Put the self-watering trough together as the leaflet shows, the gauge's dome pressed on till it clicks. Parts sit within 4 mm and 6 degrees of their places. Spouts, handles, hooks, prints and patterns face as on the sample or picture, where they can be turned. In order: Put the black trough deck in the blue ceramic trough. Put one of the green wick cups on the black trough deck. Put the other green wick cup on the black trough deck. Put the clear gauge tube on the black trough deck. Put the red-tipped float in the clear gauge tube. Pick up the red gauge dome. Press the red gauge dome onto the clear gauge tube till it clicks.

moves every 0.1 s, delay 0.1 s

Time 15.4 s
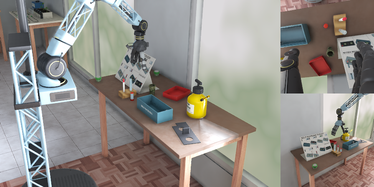C524 R498698825500600500467500594152t500408676i530590678m500590678r470590678e431562758

hold
Ri500503499r500503499
Ri500513494r500513494
Ri500520490r500520490
Ri500528482r500528482
Ri500522485r500522485
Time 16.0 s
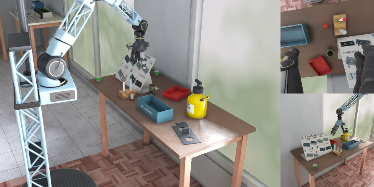C524 R498698825500600500467500594152t500408676i530605671m500590678r470605671e431562758

Ri500515489r500515489
Ri500508494r500507494
hold
Rr500501499
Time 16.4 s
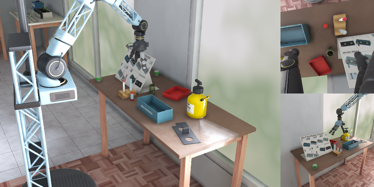C524 R498698825500600500467500594152t500407676i530624658m500590678r470623659e431562758

R502501496t500504500m500497500
R505503491t500507500m500493500
R509505483t500510500m500490500
R513508475t500511500m500489500
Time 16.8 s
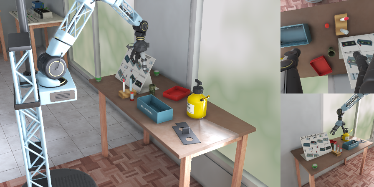C524 R499699823500600500467500594149t500413676i530625657m500585679r470623659e431562758

R518511465t500510499m500490499
R522514458501501500500t500508499m500490499
R525514455t500506499m500490499
R525515454501501501500t500506500m500489500
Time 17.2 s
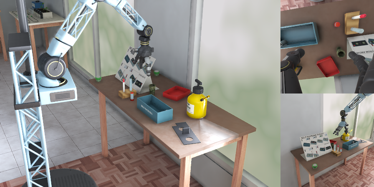C524 R507704807500600501468500595124t500424676i530625657m500571678r470623659e436562752

R525515455501502501500t500507500m500489500
R525515454501502500500t500508500m500488500
R525515454501501500500t500508500m500488500
R524515454501501500500t500509500m500488500
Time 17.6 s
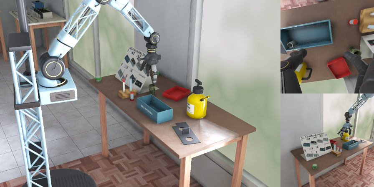C524 R518710788500600502470498595104t500431676i530625657m500558678r470623659e443564743

R525515453501501500500t500509500m500488500
R525515453501501500500t500509500m500488500e517509480
R525514454501502500500t500509500m500488500
R525515455501502500500t500509500m500488500
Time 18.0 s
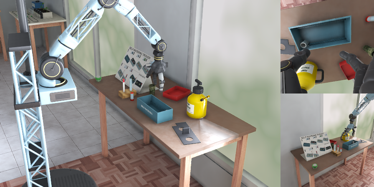C524 R529717768499600504471496596081t500440676i530625657m500544678r470623659e451567734

R525515455501501500500t500509500m500488500
R524515454501501500500t500510500m500490500
R524515454501501500500t500511500m500496500
R525515454501501500500t500512500m500497500
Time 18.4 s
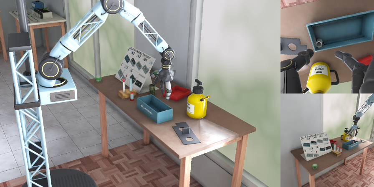C524 R539723749498600506473494596057t500450676i530625657m500531678r470623659e459573724

R525515454501502500500t500512500
R525515454t500512500
R525515454501501500500t500501500m500498500e516519477
R525515454501501500500t500506498i500497502m500488497r500500499
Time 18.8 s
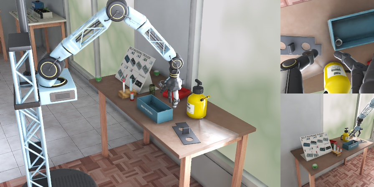C524 R550730729498600507475492596043t500463676i530625657m500529678r470623659e467581712

R524515454501501500500t500502500i500499500m500500501r500502498
R525515454501502499500t500505500i500501499m500502501
R524515456t500504501
R522514460500501500500t500504499i500500501m500495498r500503497
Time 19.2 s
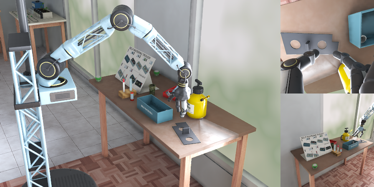C524 R561736709497600509477491597038t500466676i530624657m500527678r470621660e474590701

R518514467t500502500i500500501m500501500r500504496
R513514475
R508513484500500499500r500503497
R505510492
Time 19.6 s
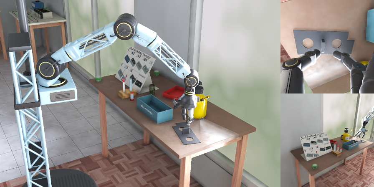C524 R568742696497600509477490597035t500469676i530624657m500527678r470621660e479600693

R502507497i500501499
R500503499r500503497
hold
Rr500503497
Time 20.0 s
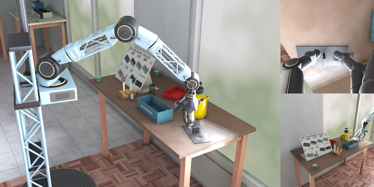C524 R568745695497600509477490597036t500469676i530623658m500528678r470619662e480603692

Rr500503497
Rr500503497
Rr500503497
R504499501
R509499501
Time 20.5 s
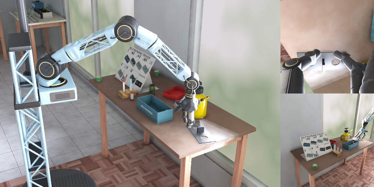C524 R568745695498600509477490597036t500469676i530623658m500528678r470617664e480603692

R516498502
R524497503r500506495
R530497505
R534497506
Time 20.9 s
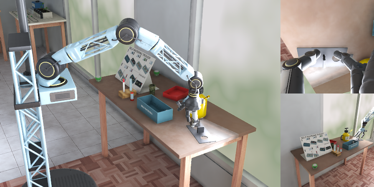C524 R575744696497600509477490597036t500469676i530623658m500528678r470616664e483607693

R531500506r500505496
R526503505r500505496
R517506503r500505496
R509506501r500504496
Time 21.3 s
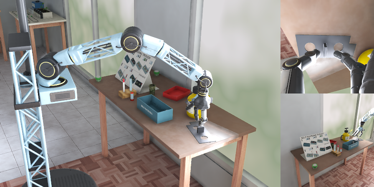C524 R588744698497600509477490597036t500469676i530623658m500528678r470620661e488620695

R504505500
hold
hold
hold
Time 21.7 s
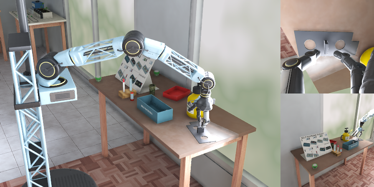C524 R591746698497600509477490597036t500469676i530623658m500528678r470624657e490624695

R499500500
R499505500501499500500t500504500m500496500
R499511500t500505500m500495500
R499517500t500505500m500495500
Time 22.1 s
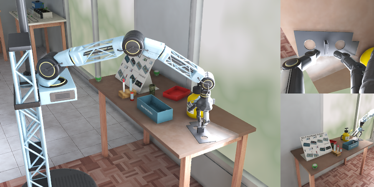C524 R590747698497599510477490597035t500469676i530623658m500528678r470624657e490624695

R500519500t500505500m500495500
R500516500t500505500m500495500
R500511500t500505500m500495500
R500505500t500505500m500495500
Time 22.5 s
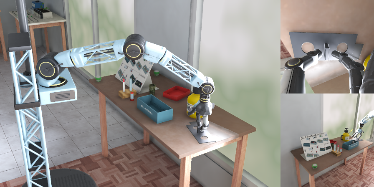C524 R590754698497599510476489597023t500475676i530623658m500522678r470624657e491629695

Rt500505500m500495500
Rt500505500m500495500
Rt500505500m500495500
Rt500505500m500495500
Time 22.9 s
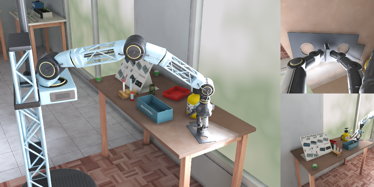C524 R590755698497599510476490597012t500481676i530623658m500516678r470624657e491630695

Rt500501500m500498499
Rt500508497i500499500m500486494r500497503
Rt500516493i500496503m500474487r500493506
Rt500522489i500493506m500467481r500493506
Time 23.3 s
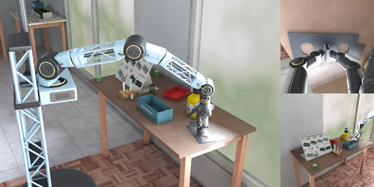C524 R590755698497599510476490597007t500483676i530621660m500513678r470623658e491629695

Ri500493505m500468482r500492506
Rt500522489i500494504m500467482r500492506
Ri500495504r500492506
R500498500i500492505r500492505
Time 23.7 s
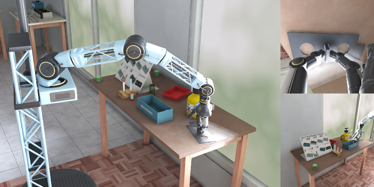C524 R590755698497599510476490597005t500484675i530611668m500512677r470614666e491630695

R500492500i500492505r500492505
R498485500500501500500i500495503r500492505
R494478500500504500500i500496502r500492505
R489474500500507500500i500497502r500492504e491470504
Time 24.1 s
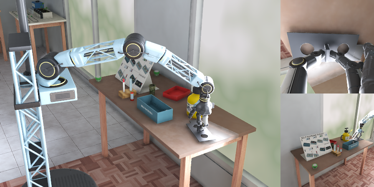C524 R590751698498599510478490597005t500484675i530604672m500512677r470604672e490627695

R482474502500513500500
R477476504500519501500i500497501
R472480505500525501500i500499500r500496501
R469483506500529501500
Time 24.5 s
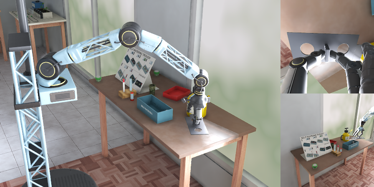C524 R582741699500599510500490599005t500484675i530600674m500512677r470597675e485612697

R466485508500531501500i500497501
R466487509500531501500
R466489511500531501500
R466490513499531501500i500496501
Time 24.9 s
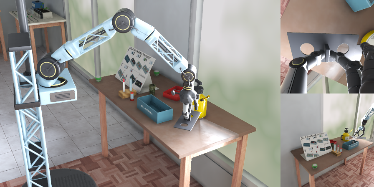C524 R568736703505599510544489589005t500484675i530598675m500512677r470594676e477594703

R466491515499531501500
R467493517500531501500
R469494519500531501500e482479535
R470495521500531500500
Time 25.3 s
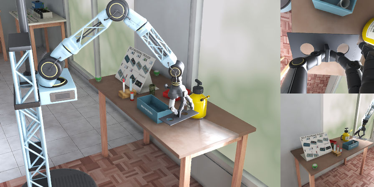C524 R553732709508599507580490559005t500484675i530594676m500512677r470594676e468582714

R471495524499531500500
R472496525499531501500
R476496528500531501500
R478498530500531501500
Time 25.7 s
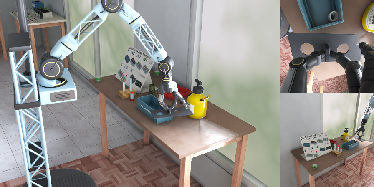C524 R541730719510599502598489517005t500484675i530594676m500512677r470594676e460575730

R479497531500531501500
R481497532499531501500
R484497533499531501500
R486498535499531501500
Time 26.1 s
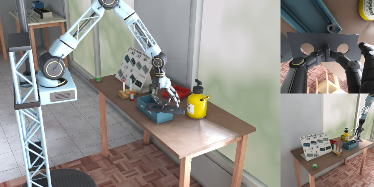C524 R533729732510599497595490471005t500484675i530594676m500512677r470594676e452573747

R489497535500531500500e481510549
R490497536500532500500e481512548
R492498537499532501500
R495498537499531501500
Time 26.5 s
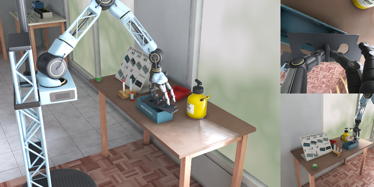C524 R528728747507600493572490431005t500484675i530594676m500512677r470594676e444576767

R496499537500529500500
R497499536500526500500
R499502533500520500500
R500505530500513500500
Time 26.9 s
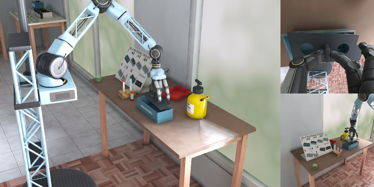C524 R526728763503600491538490408005t500484675i530594676m500512677r470594676e437583783

R500507520500507500500
R500507510
R500504503
hold
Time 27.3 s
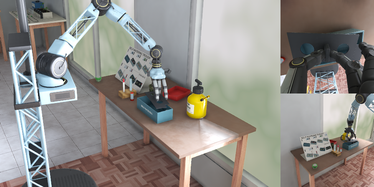C524 R526731771502599490529490405005t500484675i530594676m500512677r470594676e436588790

hold
hold
R499500499500498500500
R497499498499496500500
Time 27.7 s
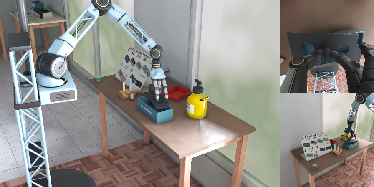C524 R526731771503600490530490405005t500484675i530594676m500512677r470594676e436588790

R495499496499495500500
R493499496499493500500
R492499495499492500500
R492499496499492500500
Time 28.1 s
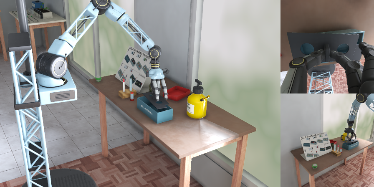C524 R524730769503599489538489408005t500484675i530594676m500512677r470594676e435586789

R493500496499493500500
R494500497499493500500
R496499497500495500500
R497499498500497500500e498499500
